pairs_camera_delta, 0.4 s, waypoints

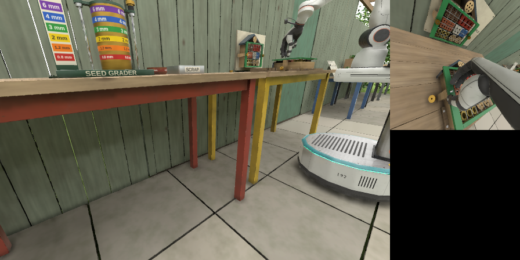R 722 -596 1285, 4 93 36, 4 -37 93, 34, tips 21 39 177, 34 94 178, 9 94 177, -14 57 94, -30 55 84. Base. Camera 807, -2 -94 -33

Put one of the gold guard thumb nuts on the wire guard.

position x=+1 y=+0 z=-2 rotation rx=-0.4 ry=-30.3 rz=-9.8 grip=+1 thumb thumb_x=+0 thumb_y=+0 thumb_z=+0 index index_x=+0 index_y=+0 index_z=+0 middle middle_x=+0 middle_y=+0 middle_z=+0 ring ring_x=+0 ring_y=+0 ring_z=-1 little little_x=+0 little_y=+0 little_z=+0
